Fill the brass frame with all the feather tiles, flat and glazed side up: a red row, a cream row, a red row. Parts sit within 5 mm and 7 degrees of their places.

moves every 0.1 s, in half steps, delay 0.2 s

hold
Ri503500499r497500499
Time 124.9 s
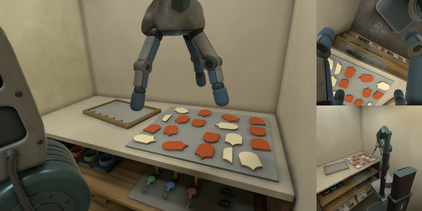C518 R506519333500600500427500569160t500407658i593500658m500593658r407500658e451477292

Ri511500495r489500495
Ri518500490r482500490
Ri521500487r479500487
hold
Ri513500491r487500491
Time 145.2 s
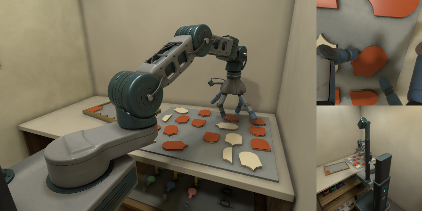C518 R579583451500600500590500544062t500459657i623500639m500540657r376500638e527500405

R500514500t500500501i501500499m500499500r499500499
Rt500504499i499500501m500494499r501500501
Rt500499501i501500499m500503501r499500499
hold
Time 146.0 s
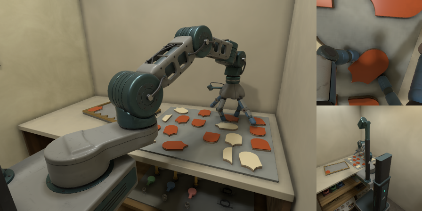C518 R579586451500600500590500544059t500461657i624500638m500539657r376500638e527500406

Rt500498501
hold
hold
Rt500505500m500496500
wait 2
Rt500506499m500495500
Rt500506499m500495500
Rt500502499m500499500
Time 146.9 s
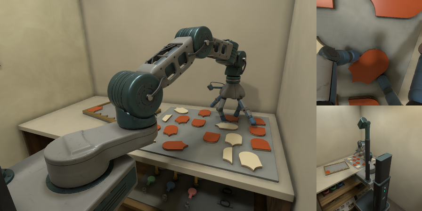C518 R579585451499600500590501544056t500463658i624500638m500538657r376500638e528501406

Rt500504498i498500501m500495498r501500501
Rt500507498i494500505m500490497r504500504
Rt500509497i493500506m500487496r507500506
Rt500508498i493500505r507500506
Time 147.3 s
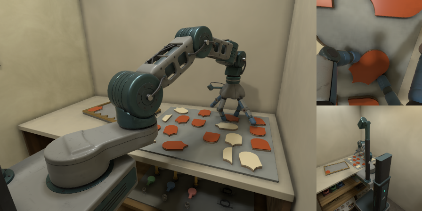C518 R579586452500600500590500544053t500465657i622500639m500537657r377500639e527501406

Ri493500505r507500506
Ri493500505r507500505
Ri493500505r507500505
Ri493500504r507500505
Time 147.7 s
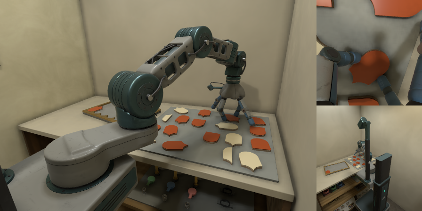C518 R579586452500600500590500544051t500466657i614500646m500536657r385500646e527501406

R498498498i493500504r507500505
R498484498i493500504r507500504
R492468500500498502500i496500503r503500502
R479458502500490500500i496500503
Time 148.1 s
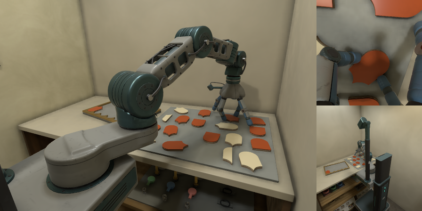C518 R579585451499600500590501544051t500466657i606500651m500536657r393500651e527500405

R453462503498476502500i496500503r502500501
R422474505498462502500i494500503r501500500
R393486507497450504500
R372494508497440504500r502500501
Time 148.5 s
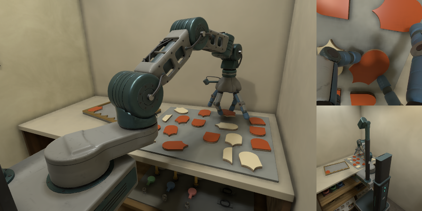C518 R570577452499600499581501558051t500466657i601500654m500536657r396500653e521491404

R364498508497434504500i498500501r504500502e435448487
R360498509495432503500e437460490
R362498508495432503500
R360500509495432503500r503500501
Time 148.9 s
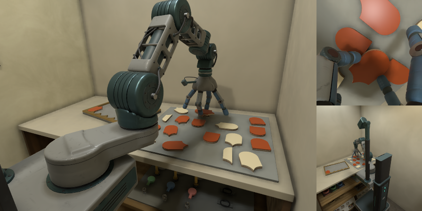C518 R541577454499600496546504589051t500466657i597500656m500536657r398500654e507479402

R359500511495432503500
R360500509496434501500r503500501
R360500509496434501500
R360498509494432501500
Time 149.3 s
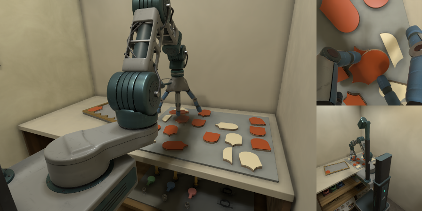C518 R511577456501600493496507600051t500466657i597500656m500536657r401500655e492474401

R360498509494432501500
R362500510496434499500
R368502507496438499500
R381506505496444499500
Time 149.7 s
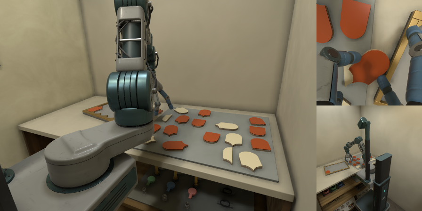C518 R478577458506599492444510582051t500466657i597500656m500536657r402500656e478471403

R407512504498456500500
R440516505498470500500
R469514504500484500500
R489506502
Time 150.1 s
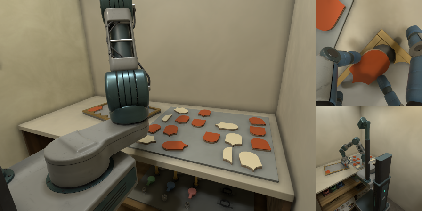C518 R461579459509599492423512563051t500466657i597500656m500536657r402500656e467472407

R498500500
hold
R500500500
R502502500
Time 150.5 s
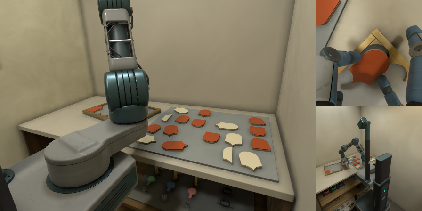C518 R460580459509599492422512561051t500466657i597500656m500536657r402500656e466472407

R504504501500498502500
R506508503
R504514503
R500514500
R500512500
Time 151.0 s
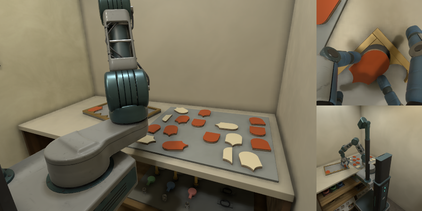C518 R460582459508599492421511561051t500466657i597500656m500536657r402500656e467473409

R497506495
R494502487
R493500484
R496500489
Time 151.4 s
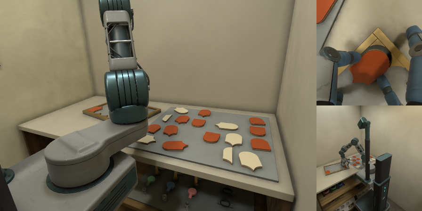C518 R460583459509599492421512561051t500466657i597500656m500536657r402500656e466473409

hold
hold
Rt500503499m500494498
Rt500501500m500500501
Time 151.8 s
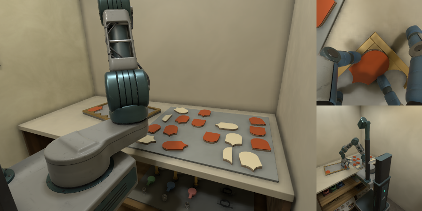C518 R459583457509599492421511561051t500466657i597500656m500536657r402500656e466473408

Rt500498500m500502500
Rt500496500m500504500
Rt500493500i508500496m500506499r492500496
Rt500494500i515500492m500506500r483500490
Ri517500489m500505500r482500489
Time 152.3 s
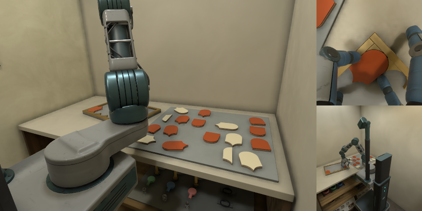C518 R459583457509599492421512561056t500463657i597500656m500538657r402500655e466473408

Ri514500491r483500488
Ri514500490m500502501r488500491
R500496502i510500492m500502501
R500488502t500499500i507500494r495500496
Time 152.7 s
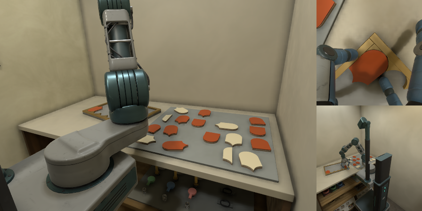C518 R459583457508599492421511561065t500458657i616500644m500543657r382500643e466473408

R500478500m500499500
R505472495500502500500i502500498r498500498
R511472484500506500500
R527478467500514500500
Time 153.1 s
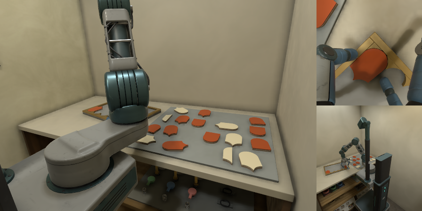C518 R459580457508599492421511561067t500457657i623500639m500544658r377500639e467471405

R545486446502524502500
R561494428504534503500
R572498412504540503500
R576498405504544503500
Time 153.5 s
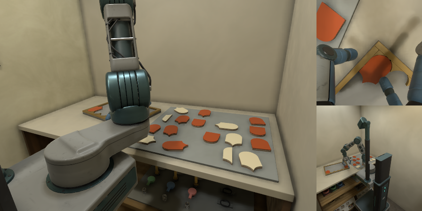C518 R466576448507600493430510571067t500457657i624500638m500543657r376500638e474467394

R578498403504544503500
R578500405504544503500e547492407
R578500405504544503500e547496405
R580500404504544503500e542498402
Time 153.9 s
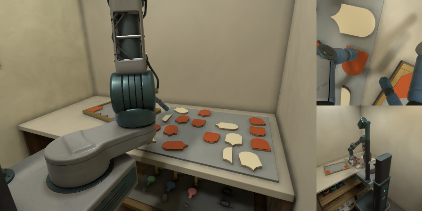C518 R482576428503600495456506590067t500457657i624500638m500543657r376500638e484464374

R578500403504544503500e534500401
R573502410504542501500e524502411
R565508419504536501500e514502427
R551514437502528500500e510504451
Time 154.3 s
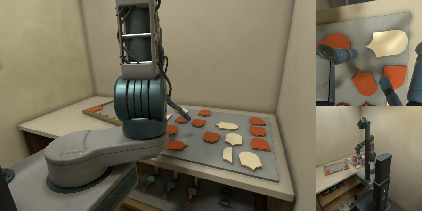C518 R501576406500600499492501600066t500457657i624500638m500543657r376500638e491464353

R535518458500520500500e507506475
R519516477500512500500
hold
hold
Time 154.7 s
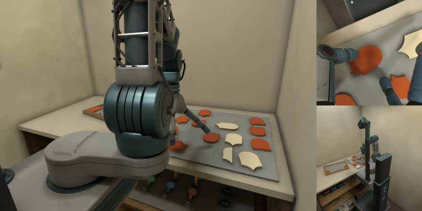C518 R509579396499600500507500600066t500457657i624500638m500543657r376500638e493465346

hold
R500514500t500501500m500497500
R502528498t500504499i498500501m500492498r502500502
R502530500t500501500i500500499m500498500r499500500
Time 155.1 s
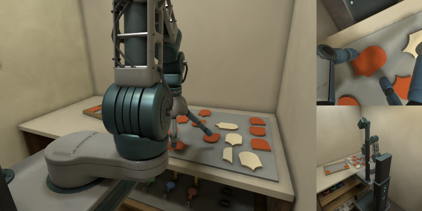C518 R509580396500600500508500600066t500457657i624500638m500543657r376500638e493465347

R500526500t500504500i499500501m500494499r502500502e507510516
R498516498500500498500t500500501i501500499m500499500r499500499
Rt500504500i499500501m500494499r502500502
Rt500506498i493500506m500490497r507500506
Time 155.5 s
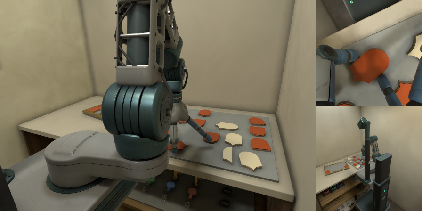C518 R509586395500600500508500600059t500460657i623500639m500538657r377500639e494466350

Rt500504499m500491498r507500506
Ri493500505m500494498r507500505
Rt500505499i493500505m500493498r507500505
Rt500506499i493500505r507500505
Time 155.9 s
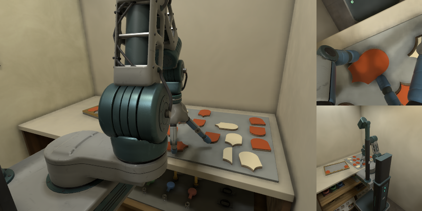C518 R509586395500600500508500600053t500462656i617500644m500534656r383500644e494466350

Rt500507499i493500505m500491498r507500505
Ri493500505r507500505
Ri493500504r507500504
R500500502t500507498i493500504r507500504
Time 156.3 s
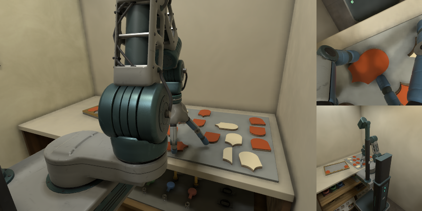C518 R509586395500600499508501600052t500462657i610500649m500533656r390500649e494466350

R500488502t500508498i493500504m500491497
R499474504i493500504r506500503
R492462511502496500500
R479460522502494500500
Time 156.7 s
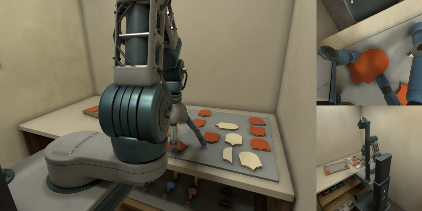C518 R509584395500600500508500600051t500463657i602500653m500533656r397500653e493466348

R459470543500488500500i498500501m500489497r503500501
R441484562500482500500
R428494578502478500500
R418498586504476501500
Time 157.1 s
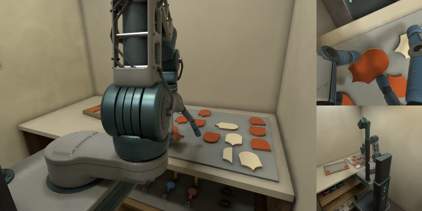C518 R503577402500600501501499600051t500463657i598500656m500534657r402500655e491465349

R413498591504474501500
R411500593504474501500
R413500591504474503500
R413500591504474503500
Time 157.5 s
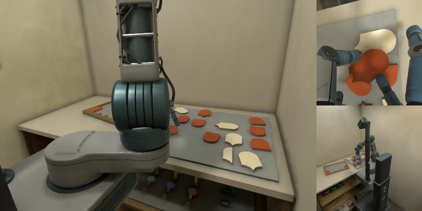C518 R485577421500600503483497598051t500463657i598500656m500533657r403500656e488466365

R413500591504472501500e465522575
R413500591504472501500e463526572
R413498589506474503500
R415500591506474503500
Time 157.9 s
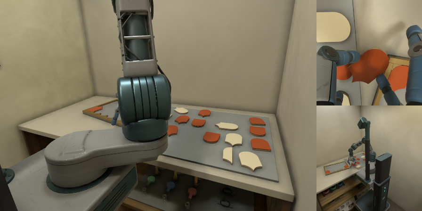C518 R464577443498600504461495592051t500463657i598500656m500533657r403500656e481471382

R413500591504474503500
R413500591504474503500
R413500591506474503500
R413500591506474503500
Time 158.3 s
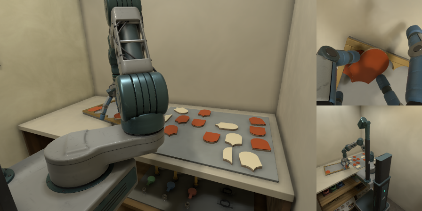C518 R445577462495600506444493583051t500463657i598500656m500533657r403500656e471477400

R413498591504474503500
R415500589504474503500
R423506583504476503500e450550568
R435510571504480503500e458550557
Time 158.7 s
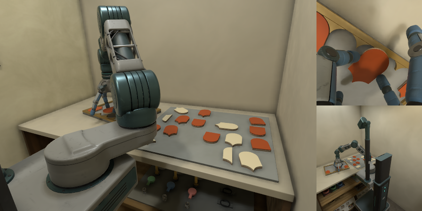C518 R427577482492600506429490570051t500463657i598500656m500533657r403500656e460486417

R455514550504486501500
R472514529504492501500
R487510512
hold
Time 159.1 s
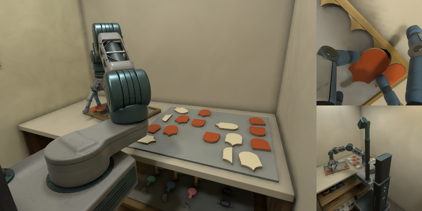C518 R416579493491599506422489562051t500463657i598500656m500533657r403500656e452494427

Rm500488496
hold
R500500500
R500502502502500502500
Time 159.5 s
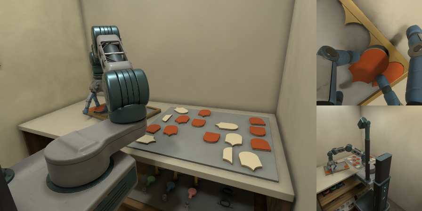C518 R415580494491599507422488561051t500463657i598500656m500533657r403500656e451494427

R499506504
R500512502
R500516502
R500514500
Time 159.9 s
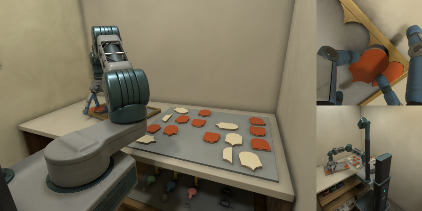C518 R415581494490599508422487561051t500463657i598500656m500533657r403500656e452495427

R500508498
R495502493
R492500490
R493500493
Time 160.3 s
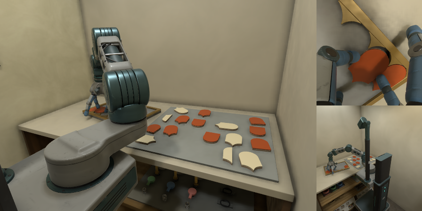C518 R415583494490599508422487561051t500463657i598500656m500533657r403500656e451496427

hold
R500500498500500502500
hold
hold
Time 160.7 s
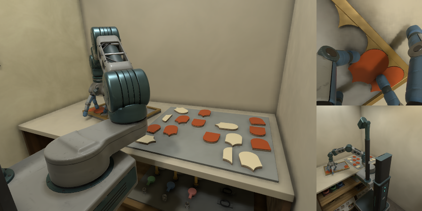C518 R414583493489599508422487561051t500463657i598500656m500533657r403500656e451495427

Rt500505499m500491497
Rt500502500m500497499
Rt500499500m500501500
Rt500496500m500503500
Rt500494500m500504500
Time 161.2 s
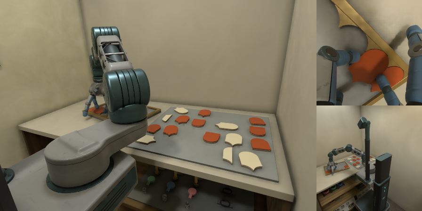C518 R414583493489599508422487561052t500463657i598500656m500535657r403500656e451495427

Rt500495500
Rt500496500m500503500
hold
Rt500497501
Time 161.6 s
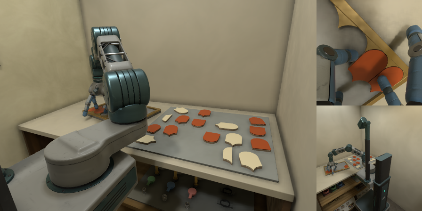C518 R414583493489599507422487561061t500459656i598500656m500539657r403500656e451495427

R500498500
R500494500
R500484500
R502472498500502500500t500502500i510500495m500503500r490500495
R512470492500510500500t500502500i515500491r485500492
R526474483500520498500t500501500i515500491r481500489
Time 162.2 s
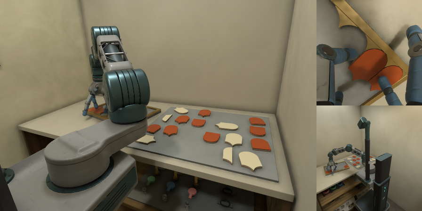C518 R414581493489599507422487561063t500456657i598500656m500539657r403500656e452494426

R550482465498540498500i512500491r483500488
R571488449496560497500i512500491m500501500r487500490
R592494435496576499500i510500491r492500493
R604498429496584499500
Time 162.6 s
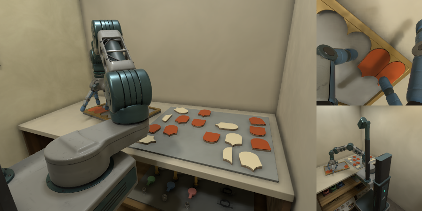C518 R424576486493599509443488581065t500458657i616500645m500542657r381500643e457487418

R609500423494588499500i504500496e556466432
R609500423494588499500r498500498e553472435
R609500423494588499500r499500499e551472437
R608498425494590501500e550472443
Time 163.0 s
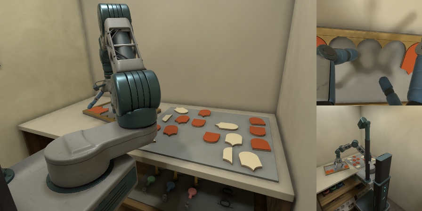C518 R447576470499600509504491599065t500458657i623500639m500542657r377500639e469479403

R608500425494590501500e551480439
R609500423494588501500e548480440
R609500422495588503500e548480440
R608500425495590503500e548486444
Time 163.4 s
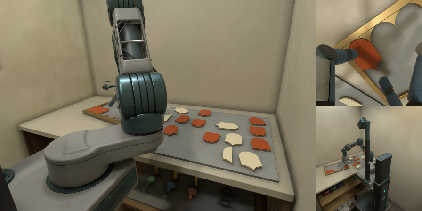C518 R467576455503600506558494581065t500458657i624500638m500542657r376500638e480473390

R610500426495590503500
R608500425497586504500
R599506432497578504500
R585510441499568504500
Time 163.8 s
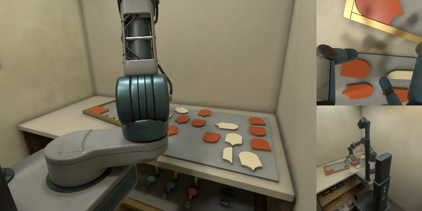C518 R494576437502600501598498520065t500458657i624500638m500542657r376500638e490470377

R559516459500550502500
R536518474500530502500
R516512489498512500500
hold
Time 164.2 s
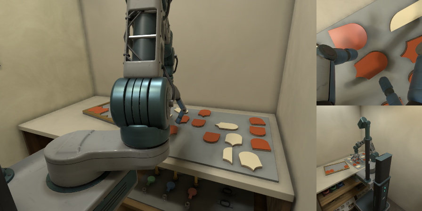C518 R507579428500600500599500483065t500458657i624500638m500542657r376500638e496470371

R500500500500500500500
hold
hold
R500514502
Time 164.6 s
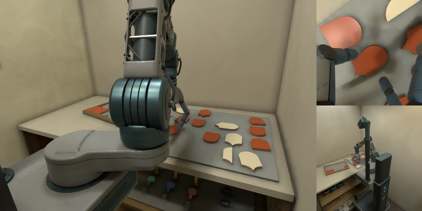C518 R508580427500600500598500480065t500458657i624500638m500542657r376500638e496470371

R500528502t500503499i499500501m500495499r501500501
R500532500t500503500i500500499m500497500r500500499
R498526498i499500500m500496499r501500501
R498514500i501500499m500500501r499500499
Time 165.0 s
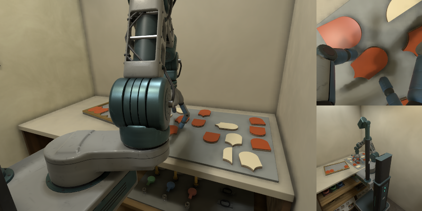C518 R508584427500600500598500480063t500459657i624500638m500541657r376500639e497471374

R500506500t500502500i500500501m500496500r500500501
Rt500505499i498500502m500491498r505500504
Rt500507498i493500506m500488497r507500506
hold
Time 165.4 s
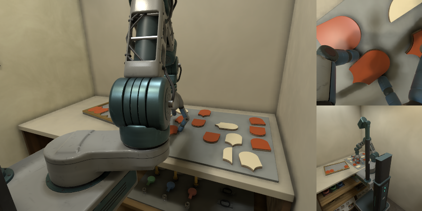C518 R508586427500600500598500480059t500461657i624500638m500539657r376500638e497472375

Rt500507499i493500505m500492498r507500505
Rt500507499i493500505m500491498r507500505
Ri493500505r507500505
Rt500507498i493500505r507500505
